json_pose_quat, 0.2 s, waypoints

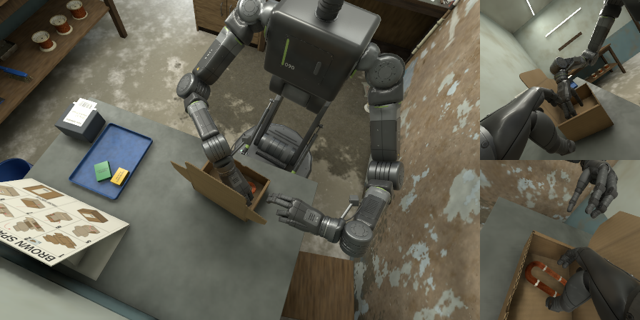R 486 22 47, 0 0 -100, 35 94 0, 69, tips 15 5 125, 23 88 125, 7 89 125, -10 40 66, -21 39 60. L 484 168 143, 2 -57 -82, -9 82 -56, 80, tips 15 1 124, 24 -94 125, 6 -94 125, -10 -40 66, -21 -39 59. Base. Camera 724 132 900, -37 -19 -91, -53 85 4
{"right": {"position": [0.486, 0.022, 0.047], "rotation": [0.001, -0.177, -0.984, 0.001], "gripper": 0.069, "thumb": [0.015, 0.005, 0.125], "index": [0.023, 0.088, 0.125], "middle": [0.007, 0.089, 0.125], "ring": [-0.010, 0.040, 0.066], "little": [-0.021, 0.039, 0.060]}, "left": {"position": [0.484, 0.168, 0.143], "rotation": [0.006, 0.044, -0.954, 0.296], "gripper": 0.080, "thumb": [0.015, 0.001, 0.124], "index": [0.024, -0.094, 0.125], "middle": [0.006, -0.094, 0.125], "ring": [-0.010, -0.040, 0.066], "little": [-0.021, -0.039, 0.059]}, "base": [0.000, 0.000, 0.000]}

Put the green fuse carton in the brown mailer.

{"right": {"position": [0.485, 0.015, 0.100], "rotation": [0.003, -0.176, -0.984, 0.002], "thumb": [0.016, 0.004, 0.125], "index": [0.023, 0.090, 0.125], "little": [-0.021, 0.039, 0.058]}, "left": {"position": [0.484, 0.167, 0.143], "rotation": [0.006, 0.043, -0.956, 0.291], "ring": [-0.010, -0.040, 0.065], "little": [-0.021, -0.040, 0.058]}}
